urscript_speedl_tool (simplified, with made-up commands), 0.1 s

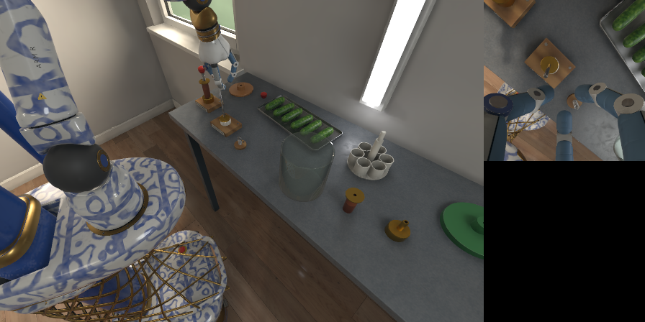R -91 369 665, 9 98 18, 83 3 -56, 26, tips 0 -21 147, 19 11 147, -18 10 146. Base. Camera 572, -6 75 66, 100 9 0

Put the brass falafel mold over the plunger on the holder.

speedl(in_tool([0.006, 0.003, -0.008, 0.00, 0.00, 0.00]), a=5)
rq_move(207)
set_thumb([0.000, 0.000, 0.000])
set_index([0.000, 0.000, 0.000])
set_middle([0.000, 0.000, 0.000])
set_base([0.000, 0.000, 0.00])
